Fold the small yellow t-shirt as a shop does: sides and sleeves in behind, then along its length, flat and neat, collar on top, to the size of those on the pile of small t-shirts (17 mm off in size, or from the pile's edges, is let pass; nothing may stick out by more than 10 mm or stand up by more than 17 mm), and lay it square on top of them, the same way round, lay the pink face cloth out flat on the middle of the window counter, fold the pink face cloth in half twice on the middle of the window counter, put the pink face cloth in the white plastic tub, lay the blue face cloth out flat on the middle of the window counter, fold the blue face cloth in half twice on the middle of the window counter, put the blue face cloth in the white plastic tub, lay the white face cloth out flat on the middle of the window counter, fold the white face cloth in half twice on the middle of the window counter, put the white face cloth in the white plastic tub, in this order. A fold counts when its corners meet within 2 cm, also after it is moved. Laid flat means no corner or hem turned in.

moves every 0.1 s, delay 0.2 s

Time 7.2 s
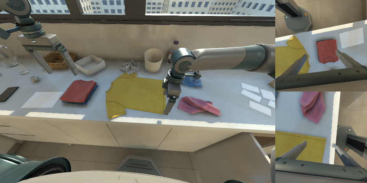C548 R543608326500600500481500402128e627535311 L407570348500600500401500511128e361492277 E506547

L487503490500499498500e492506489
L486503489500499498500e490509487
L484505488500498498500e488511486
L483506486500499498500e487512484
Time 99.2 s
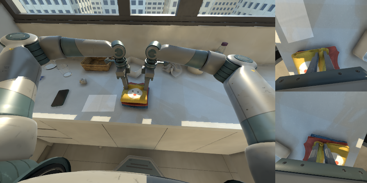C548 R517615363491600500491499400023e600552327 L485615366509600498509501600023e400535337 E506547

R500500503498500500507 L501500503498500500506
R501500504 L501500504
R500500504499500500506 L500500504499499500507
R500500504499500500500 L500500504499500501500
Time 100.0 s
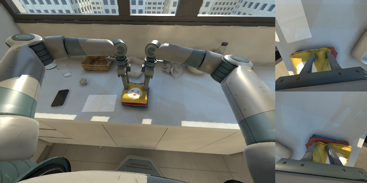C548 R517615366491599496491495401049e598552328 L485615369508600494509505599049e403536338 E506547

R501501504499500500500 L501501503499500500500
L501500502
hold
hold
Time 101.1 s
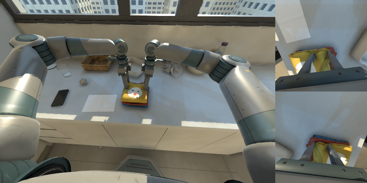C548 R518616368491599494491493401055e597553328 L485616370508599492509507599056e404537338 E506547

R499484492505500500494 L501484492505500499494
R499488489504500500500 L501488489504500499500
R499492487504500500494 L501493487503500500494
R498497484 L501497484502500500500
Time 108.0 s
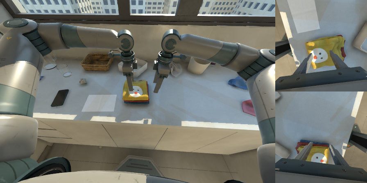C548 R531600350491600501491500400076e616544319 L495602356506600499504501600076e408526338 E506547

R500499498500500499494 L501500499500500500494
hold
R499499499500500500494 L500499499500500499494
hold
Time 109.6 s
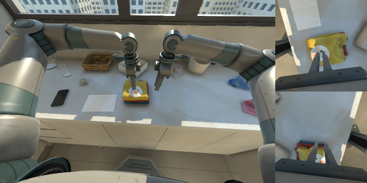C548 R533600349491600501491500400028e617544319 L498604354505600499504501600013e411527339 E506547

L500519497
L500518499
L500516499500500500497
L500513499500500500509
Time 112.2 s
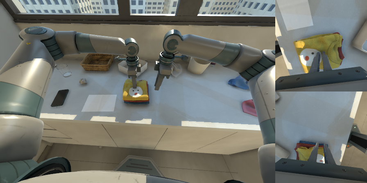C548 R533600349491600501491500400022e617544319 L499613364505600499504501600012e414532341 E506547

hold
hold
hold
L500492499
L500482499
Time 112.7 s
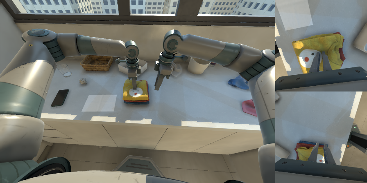C548 R533600349491600501491500400022e617544319 L499615364505600499504500600012e415534342 E506547

L499474500
L496471501e499485497
L488474506e493485495
L480478512e487490494
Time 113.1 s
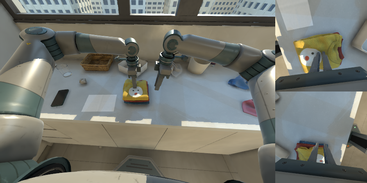C548 R533600349491600501491500400022e617544319 L499611364505600499504501600012e414532341 E506547

L474486517
L473491518
L480495513
hold
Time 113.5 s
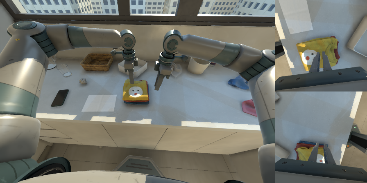C548 R533600349491600501491500400022e617544319 L494603368505600499504501600012e410528339 E506547

hold
L499499499
hold
hold
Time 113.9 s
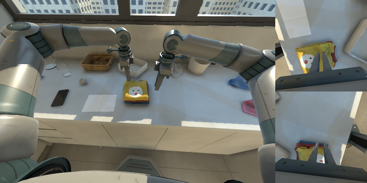C548 R533600349491600501491500400022e617544319 L489602371505600499504501600012e407528338 E506547

hold
R497499498500503500500 L500499499501503500500
R495499497500507500500 L500500500501507500503
R492499497500511500500 L500501500501511499500
R490500496500513500500 L499501501501513499500
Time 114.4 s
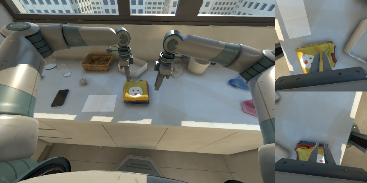C548 R532600349491600501490500400022e617544319 L488602372505600499505500600012e407528338 E506547

R489500496500514500500 L498501501501515499500
R488499496500515500500 L498501501502516499500
R487499496500517500500e490494505 L499502501502518499500
R486499495500518500500e487494506 L499502501502519499504
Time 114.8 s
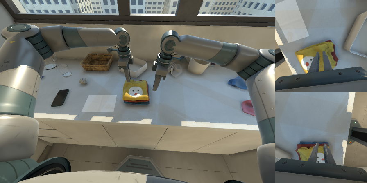C548 R529600348491600502476500403022e615544320 L488603372506600500519499598015e406529338 E506547

R485499495500520499500 L499503502502520499500e501503501
R485499495500521499503 L498502502502521499503
R484499495500521500500 L498502502502522499500
R484499495500522500500 L498502502502523499500
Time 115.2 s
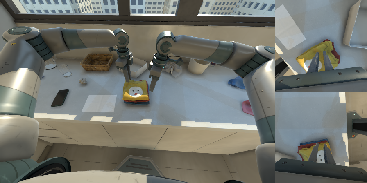C548 R525600347492600503457500410022e611541322 L488604373507600500539497592019e405531338 E506547

R483499495500522500500 L498503502502523499500
R483499495500523500500 L498503502502523499504
R483499494500523500500 L498503502502524499500
R483500494500523500500 L499503502503524499500
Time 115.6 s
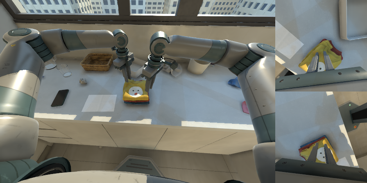C548 R519600346494600505435500424025e606540324 L487605374508600500562495578021e404533338 E506547

R484499494500523500503 L499502502503524499500
R484499494500523500500 L499503501502523499504e499504500
R484499495500522500500 L498503501502523499500
R484499495500521500500 L498502502502522499500
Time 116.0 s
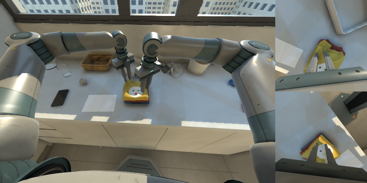C548 R514600344496600506417500444028e600539327 L486606375510600501581492558025e403535338 E506547

R485499495500520500500 L499502502502521499500
R485499495500520500500 L499502502502520499503
R487499495500519500500 L499502501502519499500
R487499495500517500500 L499501501502518499500
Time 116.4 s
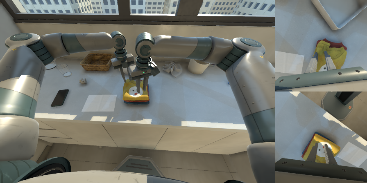C548 R508600343498600507406500467028e593537328 L486607376511599500593490534029e402536338 E506547

R489499496500516500500 L499501501501516499500
R490499496500514500503 L499501501501515500500
R491499497500513500500e489496502 L499502501501513500500
R492500497500511500500 L500501500501511500503
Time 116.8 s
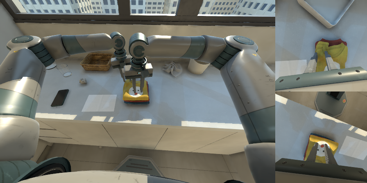C548 R503600342500600507401501487028e588536330 L485608377512599499598488513032e402538338 E506547

R495500497500508500500 L500500500501508500500
hold
hold
hold
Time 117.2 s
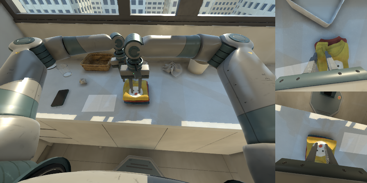C548 R501600341501600507400501501031e584535330 L485609377512599498599488499035e402539338 E506547

hold
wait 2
L501501498
L500504498
L499507497
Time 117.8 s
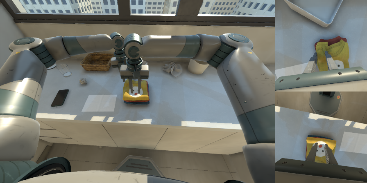C548 R500600341501600507400501502031e584535330 L485609377512599499599488498035e402540338 E506547

L499509497
L499510497500500500497e499505500
L499511497e499505500
L499510497e499505500
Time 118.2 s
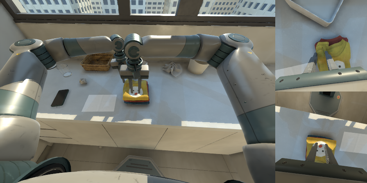C548 R500600341501600507400501502031e584535330 L484612377512599499599488498035e401541338 E506547

L499508498e499506500
L500504498e502503501
hold
L501500499
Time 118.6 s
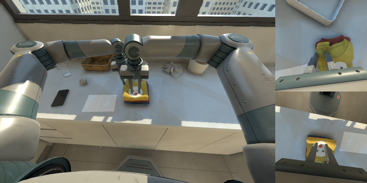C548 R500600341501600507400501502031e584535331 L484615377512599499599488498032e401542338 E506547

L501499499500500500496
hold
hold
hold
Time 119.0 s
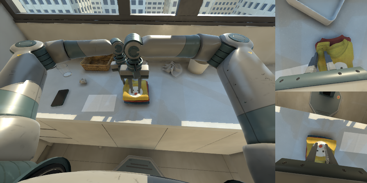C548 R500600341501600507400501502031e584535330 L484615377512599498599488498028e401542337 E506547

L501500499500500500495
hold
L501499499500500500497
hold
L500499499500500500497
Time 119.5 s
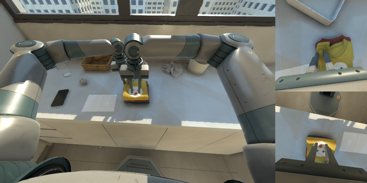C548 R500600341501600507400501502031e584535331 L484615377512599498599488498023e401542337 E506547

hold
L500500499501500500497
hold
hold
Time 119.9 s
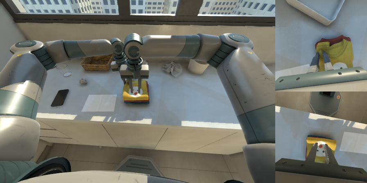C548 R500600341501600507400501502031e584535330 L484615377512599498599487498018e401542337 E506547

hold
L501499499500500500497
hold
L501499499500500501497
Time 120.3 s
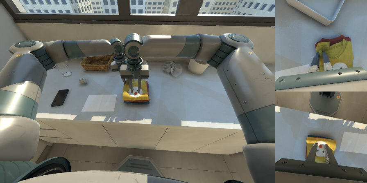C548 R500600341501600507400501502031e584535331 L484615377513599499599487498015e400542337 E506547

hold
hold
L500499498500500500500
L500499498500500500497
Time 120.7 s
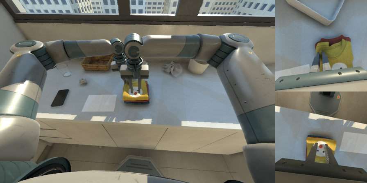C548 R500600341501600507400501502031e584535331 L484615377512599499599488498009e401542337 E506547

L500499499500500500506
L501500499500500500490
L501500499500500500497
hold
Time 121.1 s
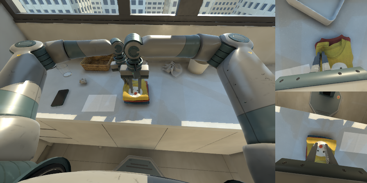C548 R500600341501600507400501502031e584535331 L484615377512599499599488498007e401542337 E506547

L501499499500500500503
hold
L501499499500500500497
hold
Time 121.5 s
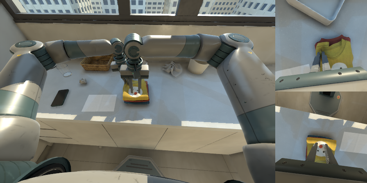C548 R500600341501600507400501502031e584535331 L484615377512599499599488498008e401542337 E506547

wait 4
L501495499
L501490499
L500486500
L500485501
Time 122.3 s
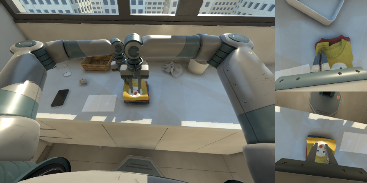C548 R500600341501600507400501502031e584535330 L484615377512599499599487498006e401542337 E506547

L499487502
L499491505
L499495509
L499497513
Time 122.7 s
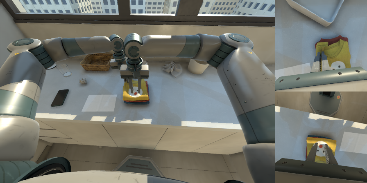C548 R500600341501600507400501502031e584535330 L484611377513599499599487498006e401540337 E506547

L499499514
L498501513
L499505510
L499509507
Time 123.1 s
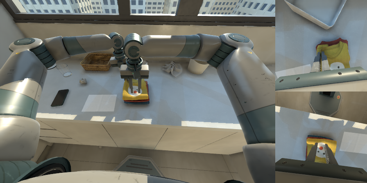C548 R500600341501600507400501502031e584535330 L483610381513599498599487498006e402540338 E506547

L500511504
L500511502
hold
L501503500
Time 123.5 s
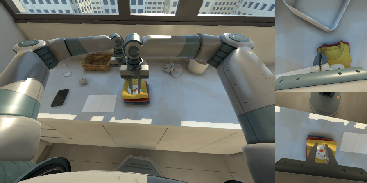C548 R500600341501600507400501502031e584535330 L483612384512599498599487498006e403542338 E506547

hold
hold
hold
hold
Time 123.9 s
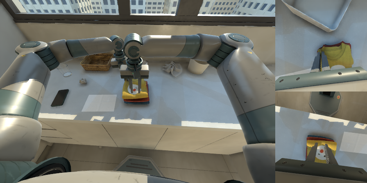C548 R500600341501600507400501502031e584535330 L483614385512599499599488498006e403543339 E506547

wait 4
R507500502500499500500
R514501506499499500497
R521504510499498500500
R524506512498498500500
R522510511498497500500
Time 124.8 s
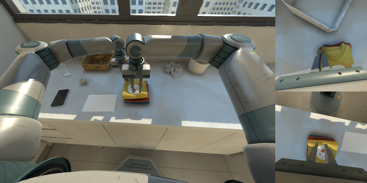C548 R503600343501600506400501502028e586535330 L483614385513599499599487498006e403543339 E506547

R518512509498497500500
R512516505
R506518502
R502522500500499500500
